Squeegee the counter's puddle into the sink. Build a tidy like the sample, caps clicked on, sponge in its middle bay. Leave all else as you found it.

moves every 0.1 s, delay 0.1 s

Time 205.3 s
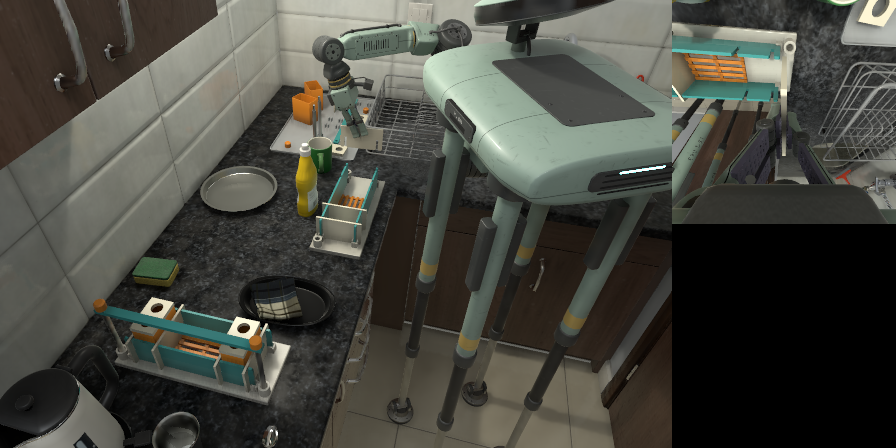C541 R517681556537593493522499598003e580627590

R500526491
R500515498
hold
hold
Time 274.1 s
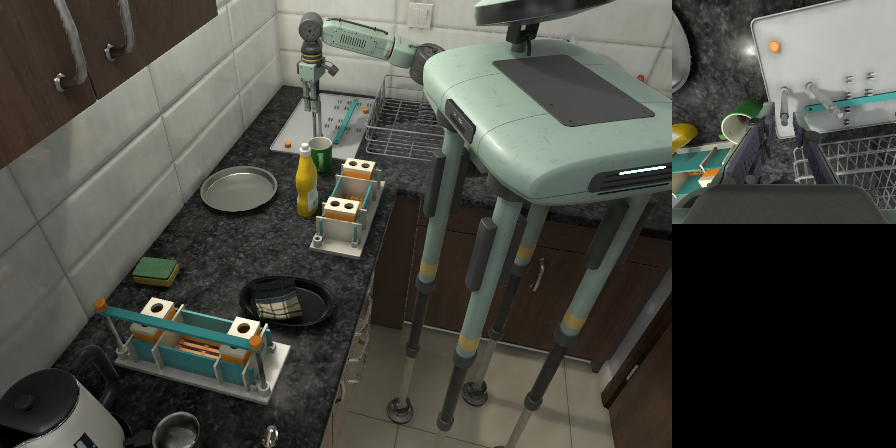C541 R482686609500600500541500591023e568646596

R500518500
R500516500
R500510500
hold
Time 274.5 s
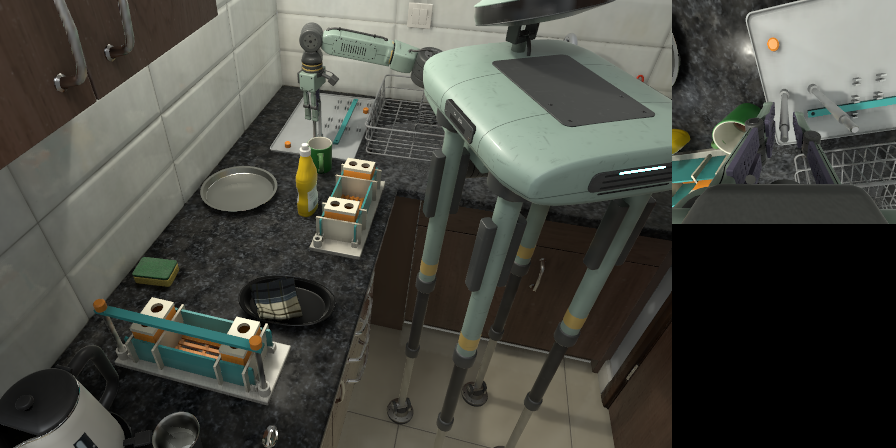C541 R482692609500600500541500591023e569649597

hold
hold
R500500500500500500485
hold
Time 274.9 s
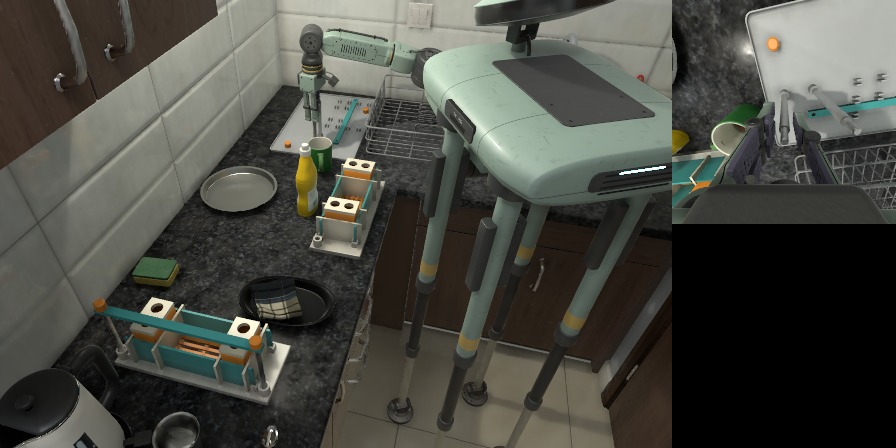C541 R482693609500600500541500591023e569649597

R501500500
hold
hold
hold
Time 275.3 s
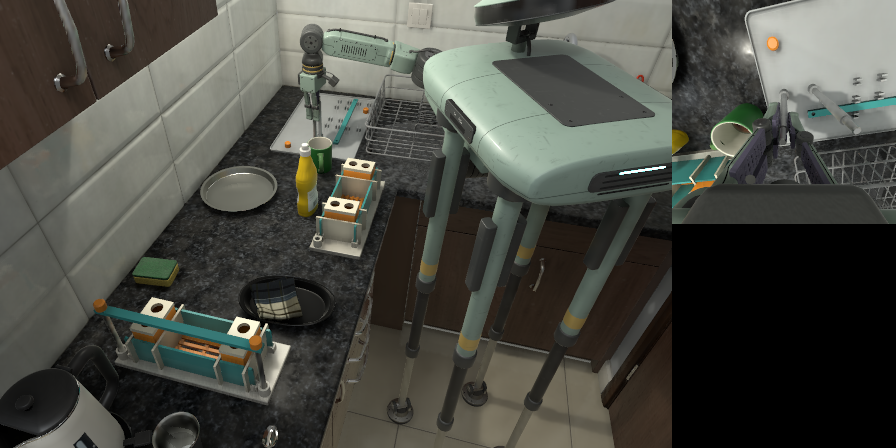C541 R482693609500600500541500591010e570649597

hold
hold
hold
hold
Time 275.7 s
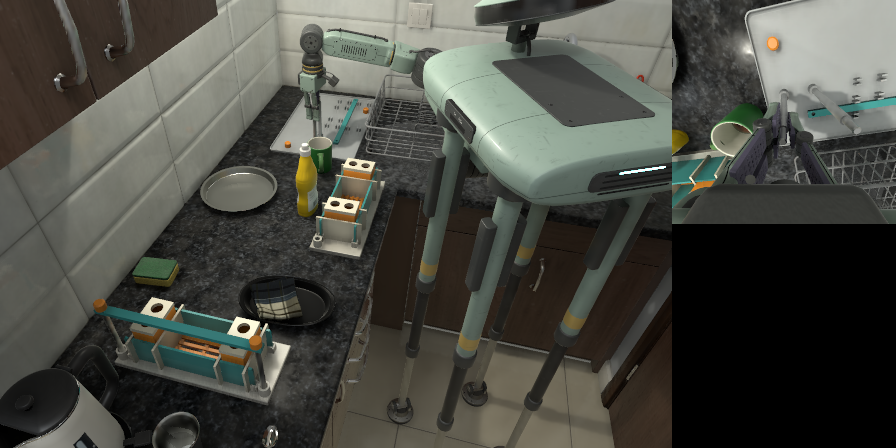C541 R482693609500600500541500591009e570649597

R500499500
R500498500
R500490500
R500478500
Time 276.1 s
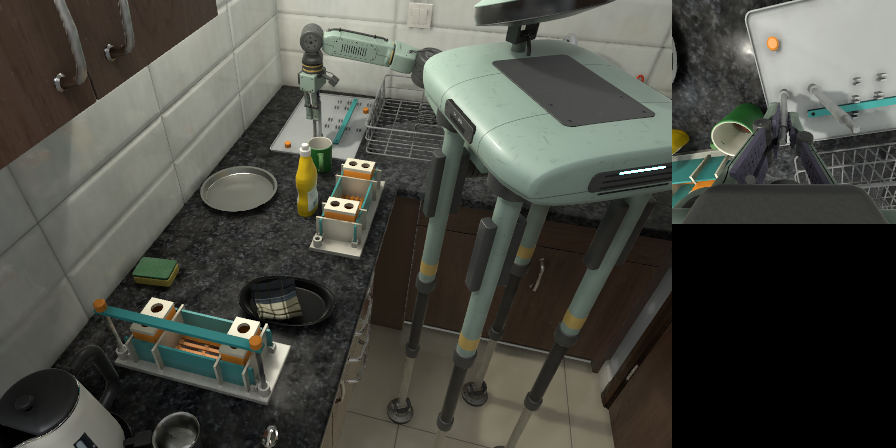C541 R482692609500600500541500591009e570649597

R500463500e496479493
R500450500
R503446491
R509452475
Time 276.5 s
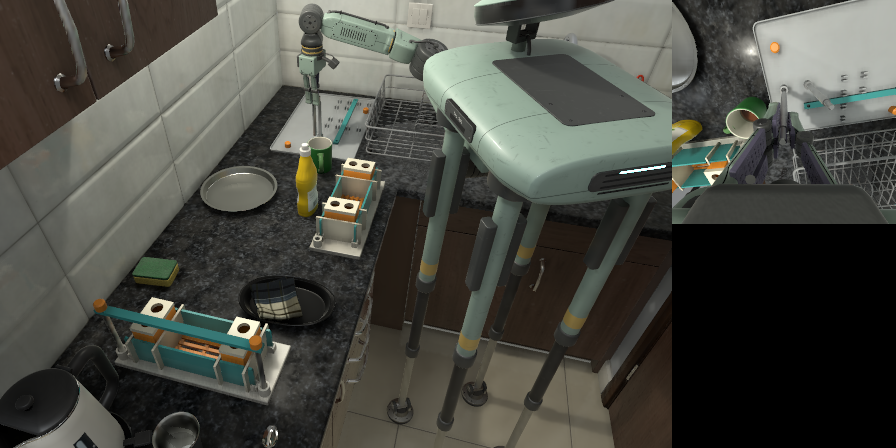C541 R482676609500600500541500591009e568642594

R515465459e515479495
R520482448e522486499
R522494442e522492501
R521499437e518493500
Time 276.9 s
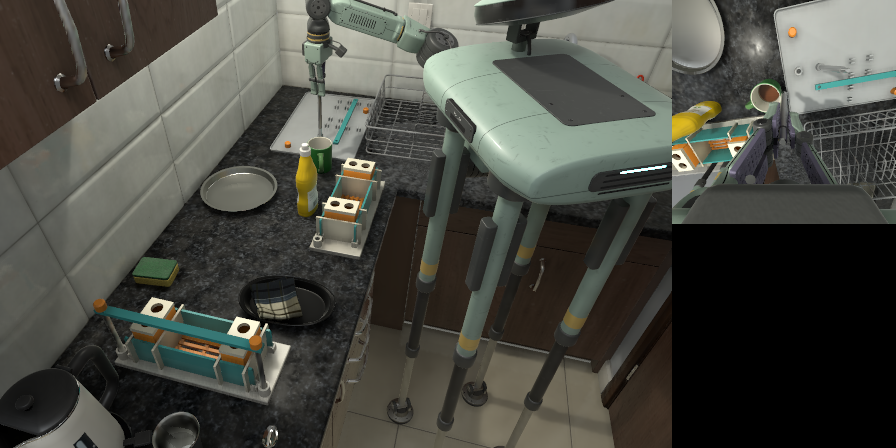C541 R488663591500600501541500591009e572634592

R517498438e511491497
R515498434499501499500e504489495
R511498436e496489494
R508498435498501498500e488487491
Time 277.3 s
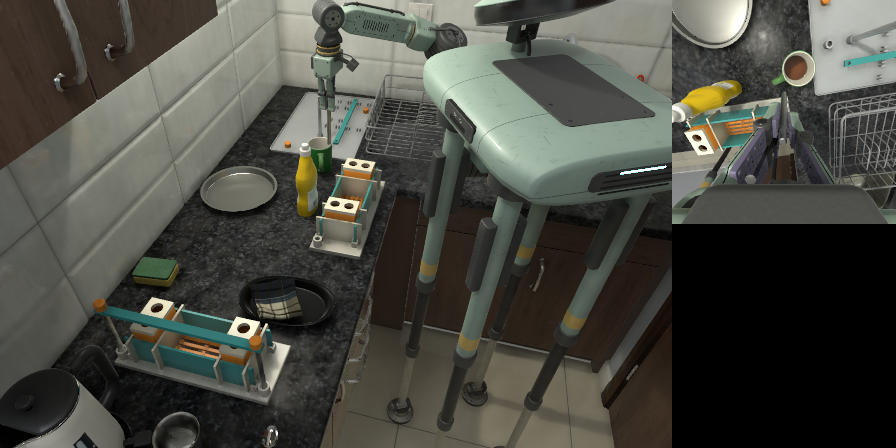C541 R495663566500600501542499591009e577630591

R505498434e480490491
R502498434499500500500e471499493
R499498435500500501500e468497490
R497499435e460500487
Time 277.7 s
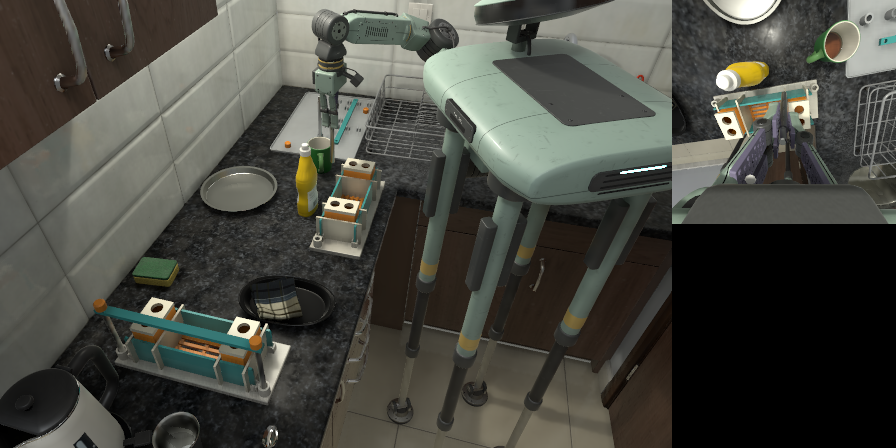C541 R497662539501600501542499591009e570626588

R494498435e456497482
R491498434499501500500e448503478
R488497435e448499470
R485497436499500498500e444504464
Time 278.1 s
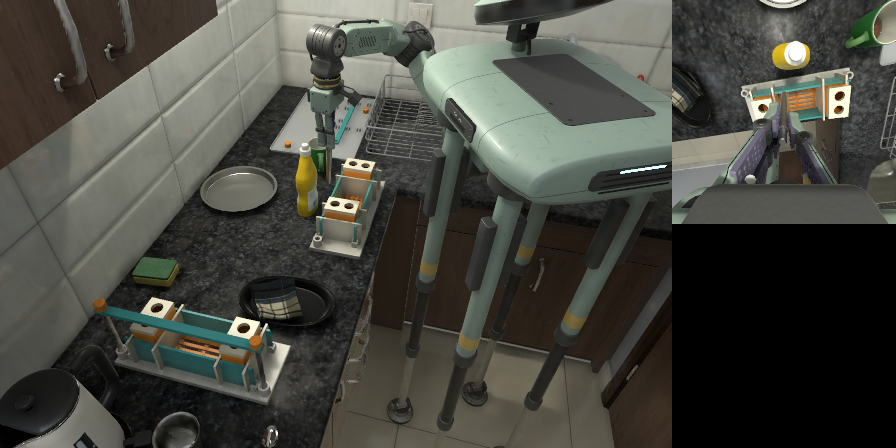C541 R494661512500600501543499590009e552625580

R484505440e449505463
R484519445499500501500
R488533461
R494544481
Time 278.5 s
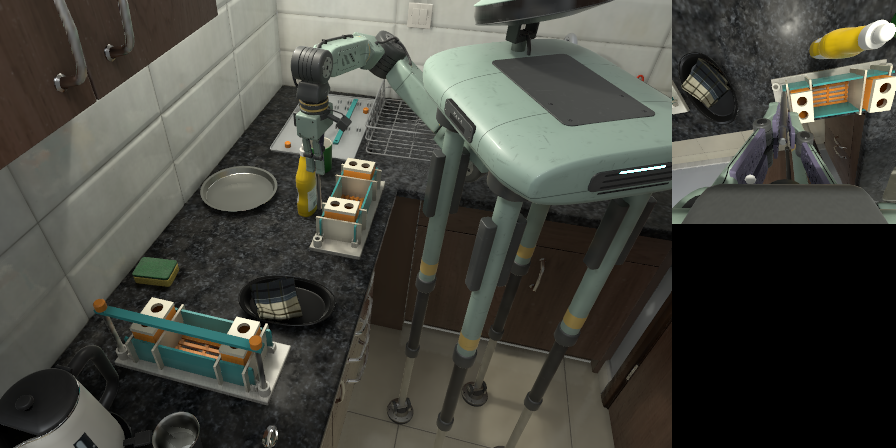C541 R488665489501600501543499590009e532626566

R498545496
R500536501499500501500
R500521501
R500509500
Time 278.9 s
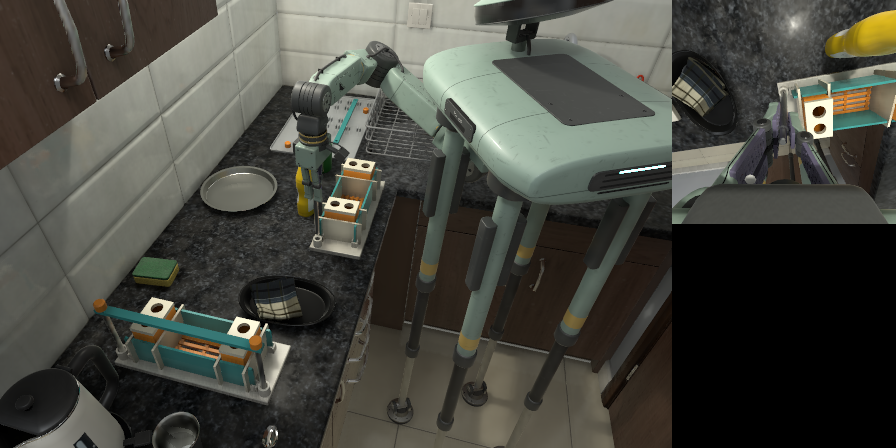C541 R487681486500600500543500590009e527633565

hold
hold
hold
R500501500
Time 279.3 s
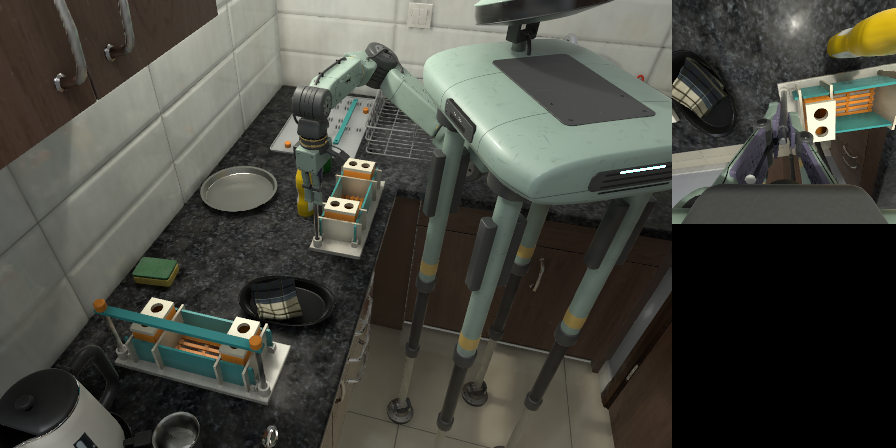C541 R487682486500600500543500590009e527634566

R500503501499500500500
R500505501
R500506501e502500502
R501506500
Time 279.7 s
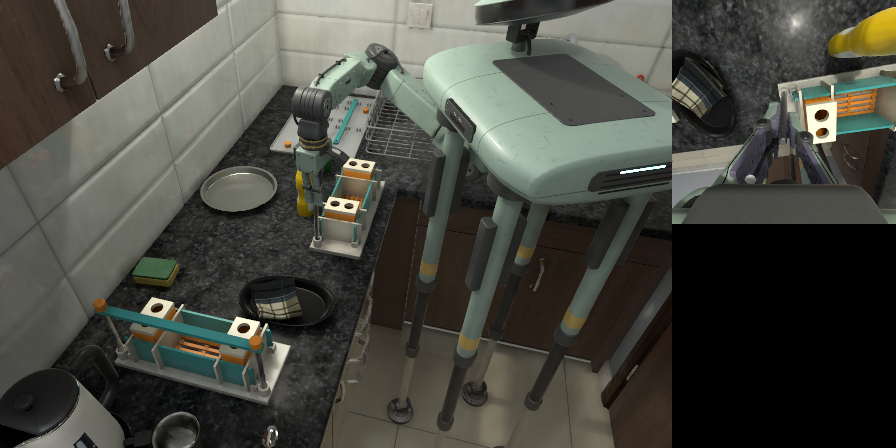C541 R487684486500600499543501590009e527635567

R501506500
R500506500
R499506500
R500506500
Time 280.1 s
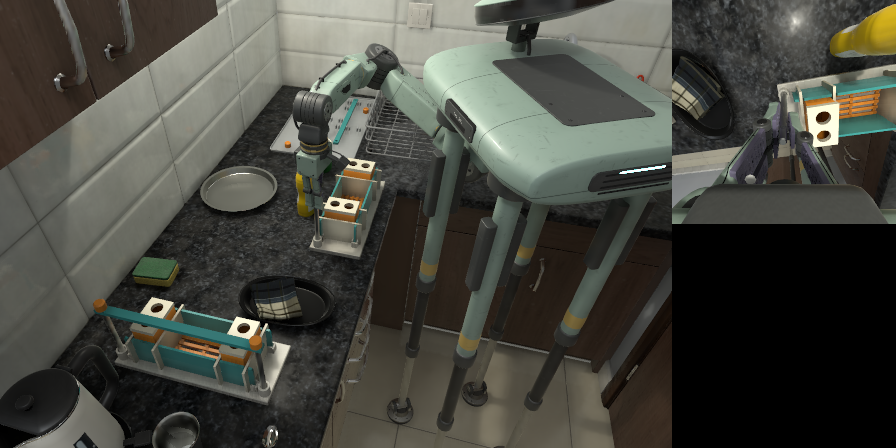C541 R487686486500600499543501590009e527635567

R500505500
R500506500
R500506500
R500506500
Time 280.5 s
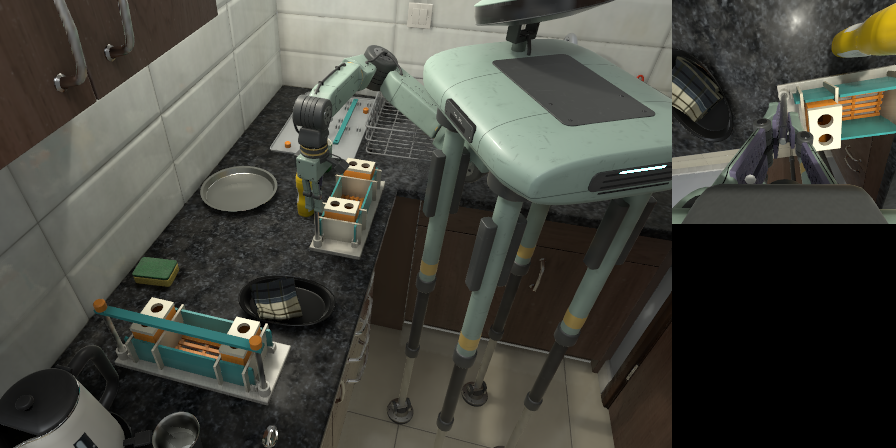C541 R487689486500600499543501590009e527637568

R500504500
R500502500
hold
hold
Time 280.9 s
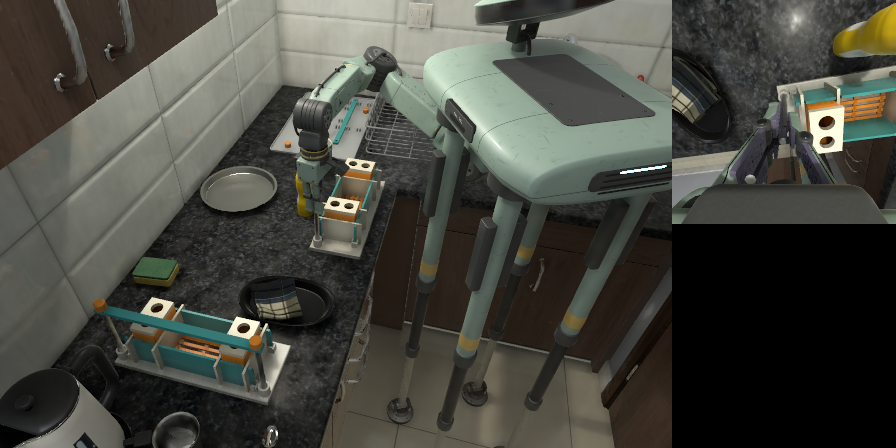C541 R487690486500600499543501590009e527637568

R500501500500500500513
hold
hold
hold
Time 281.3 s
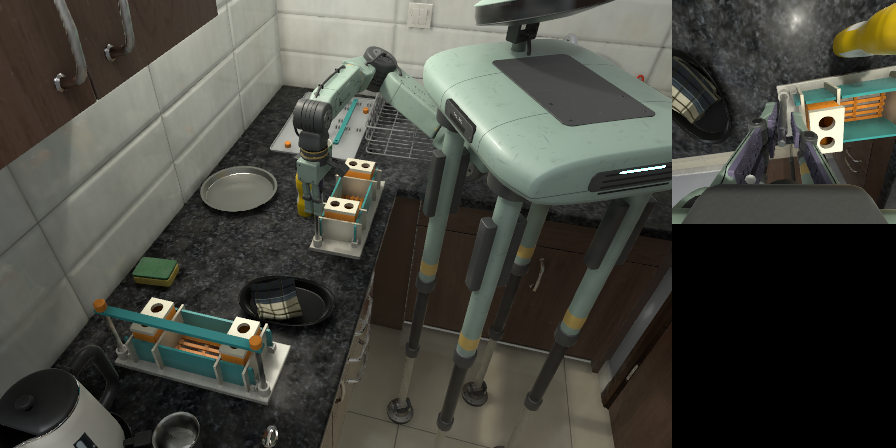C541 R487690486500600499543501590021e526637568

hold
hold
hold
hold
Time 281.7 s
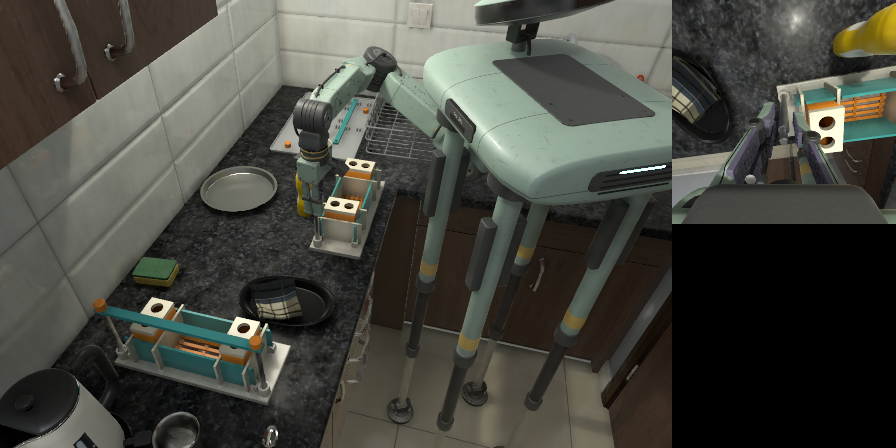C541 R487690486500600499543501590022e526637568

R500493500
R500481500
R501468504
R503458510e512482502
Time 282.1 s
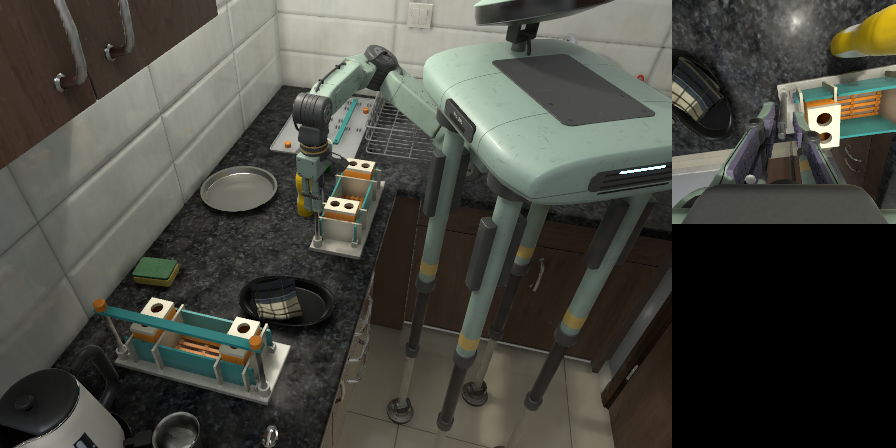C541 R487685486500600499543501590022e527636567

R507460525
R512473541
R515489554
R516497560
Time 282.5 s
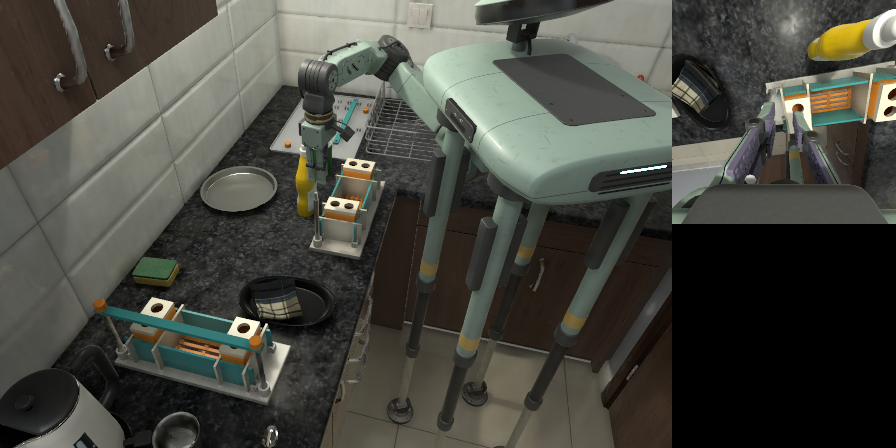C541 R491672501499600499543501590022e538633576

R515500561
R513501560e542515530
R510501560e543510525
R508501560e546501519
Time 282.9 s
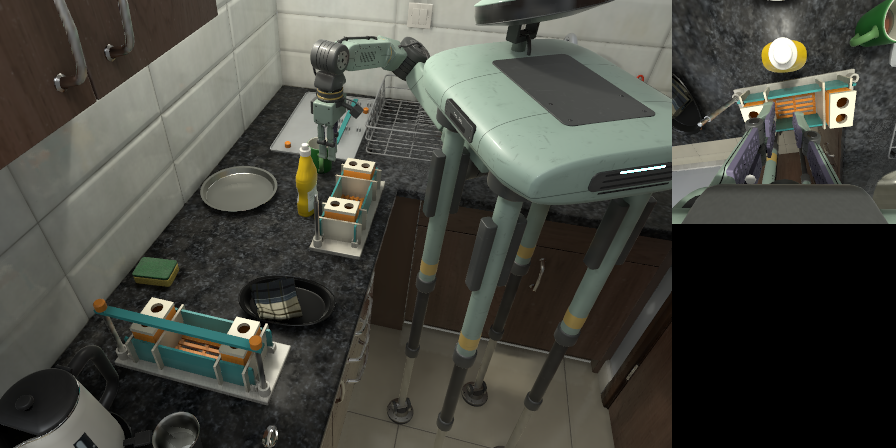C541 R496671523499600499543501590022e551638587

R506501562501499500500e544502516
R504501561e543496510
R502500562e537497507
R500500562e528502506
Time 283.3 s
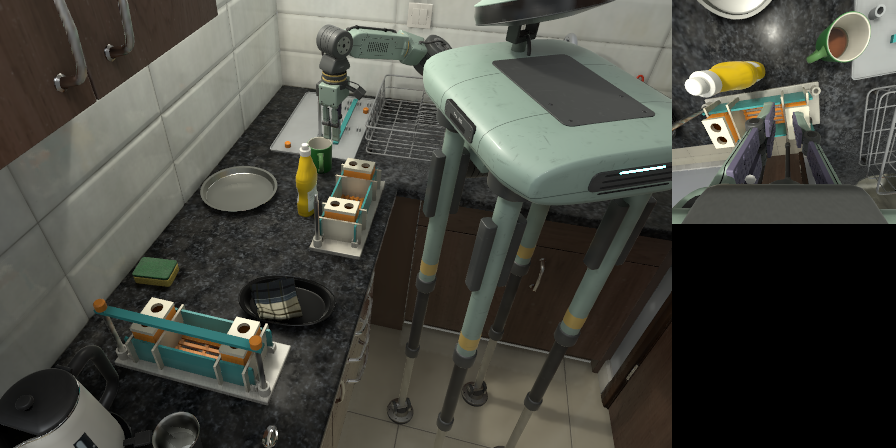C541 R499672548500600499542501591022e570639594

R498501562e524498503
R496501561e519494500
R494500561e511497500
R492500561e503504502
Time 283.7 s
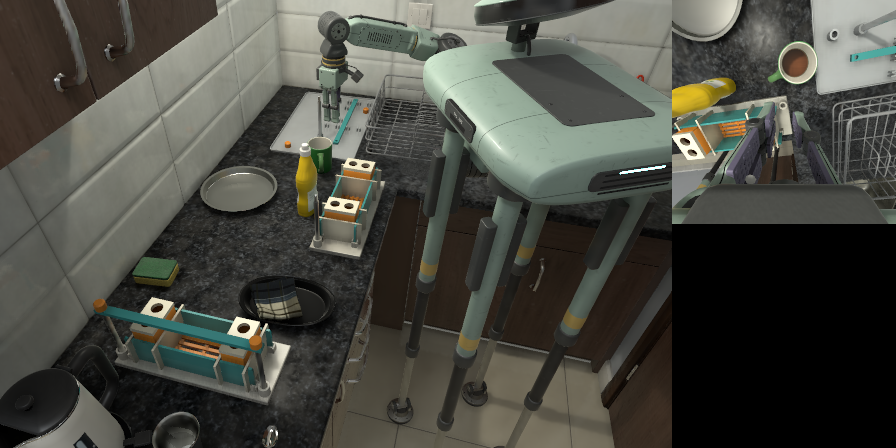C541 R497671576500600499542501591022e581638595

R490501562501499500500e496505502
R487501561e489505501
R484501558e483504499
R482501557e478502497
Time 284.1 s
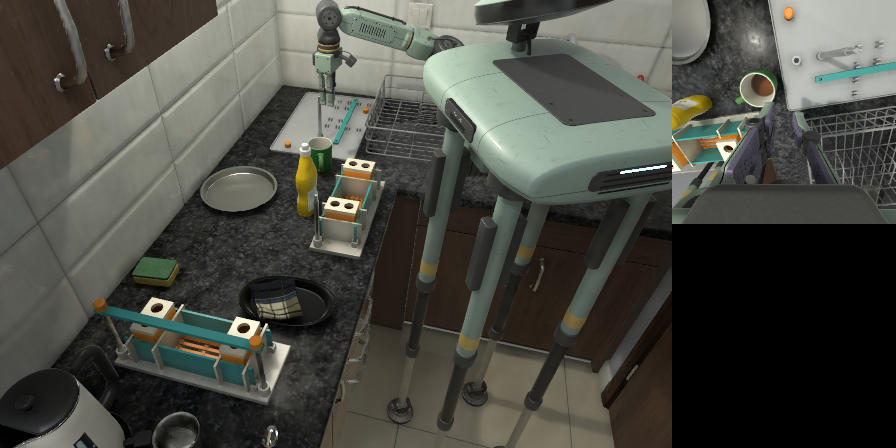C541 R494672598500600498541501591022e580640596

R482503555502500500500
R483505550
R486510538
R490513525
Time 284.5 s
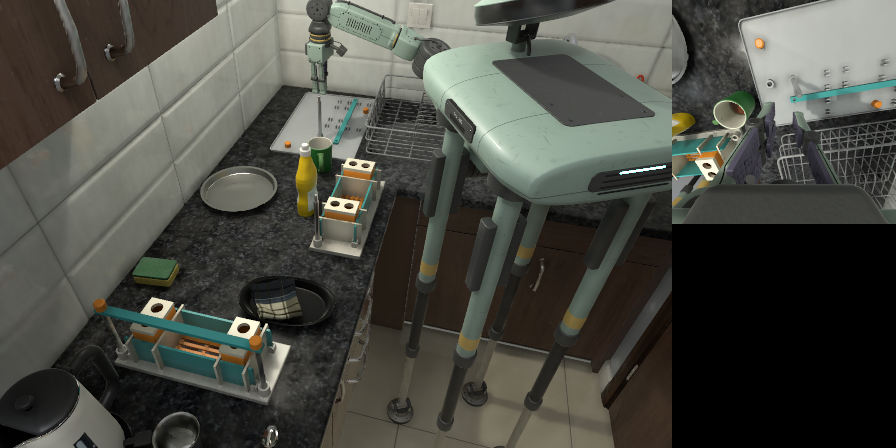C541 R487673620500600499541501591022e570642595

R494512513
hold
hold
hold
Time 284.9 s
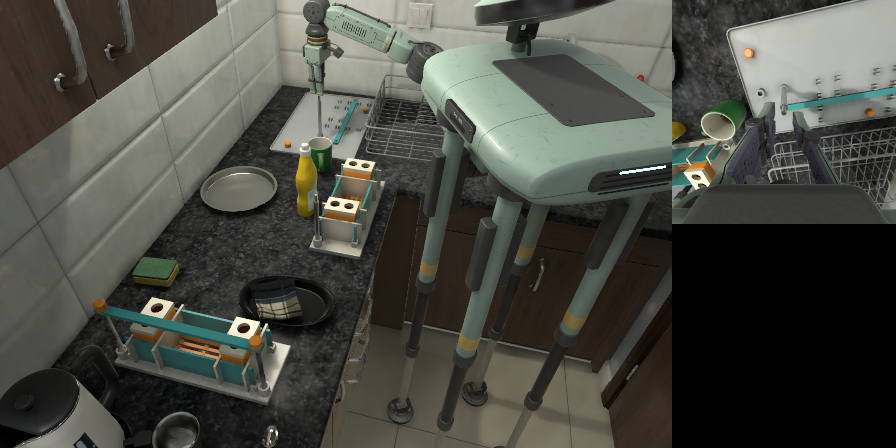C541 R485677625500600500541500591022e565644594

hold
R500508500
R500517500
R500522500e506508504
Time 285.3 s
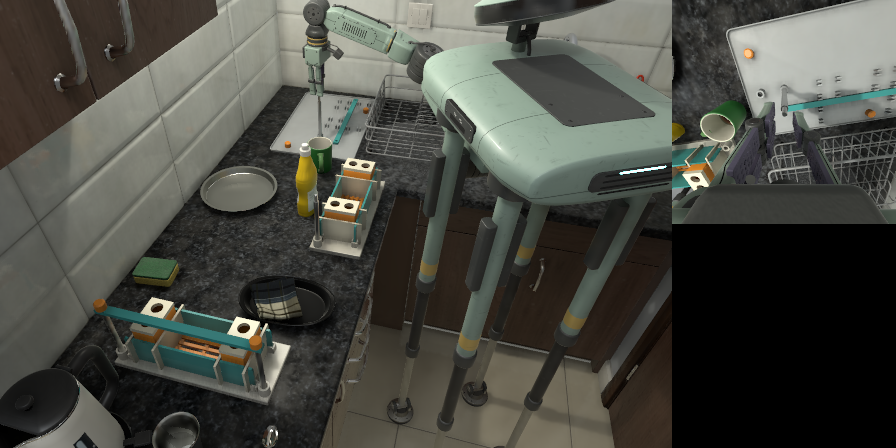C541 R485679625500600500541500591022e566645595

R500520500
R500519500
R500520500
R500519500
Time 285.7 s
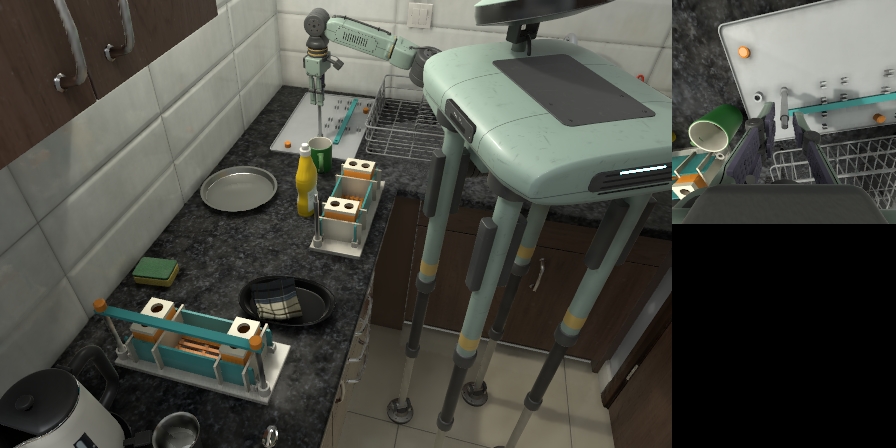C541 R485687625500600500541500591022e568648596

R500515500
R500509500
hold
hold
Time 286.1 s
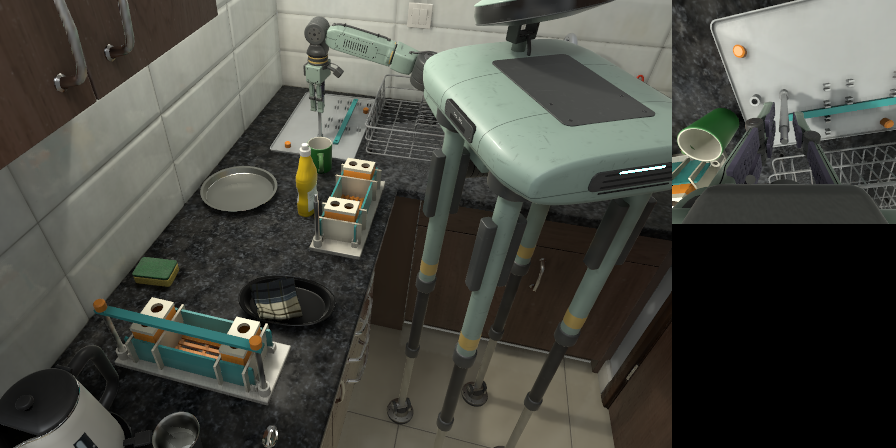C541 R485692625500600500541500591022e569652597

hold
R499500500500500500486
hold
hold
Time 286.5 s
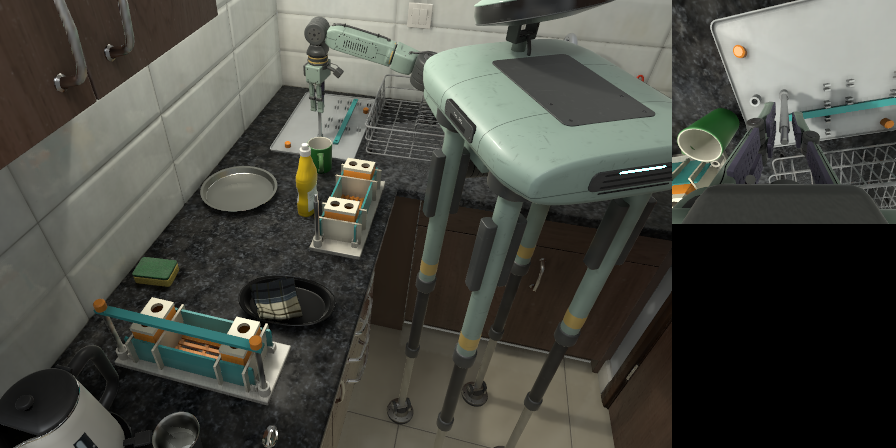C541 R485692625500600500541500591018e569652597

hold
hold
hold
R500500500500500500497
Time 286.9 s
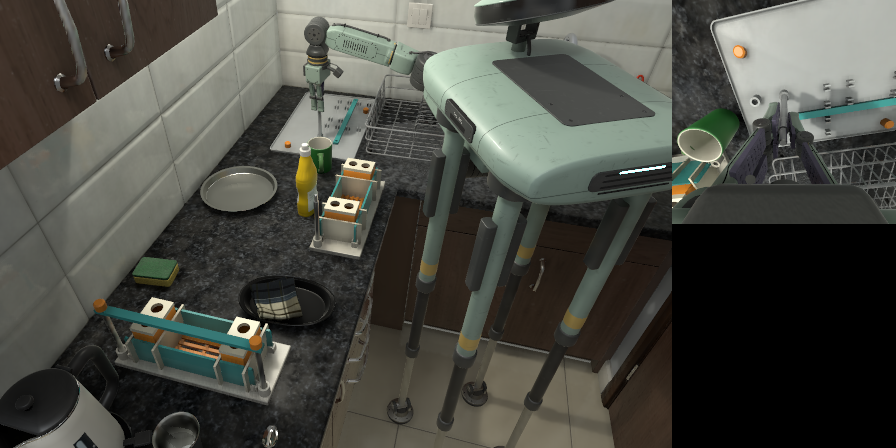C541 R485692625500600500541500591010e569652597

hold
hold
hold
R500499500
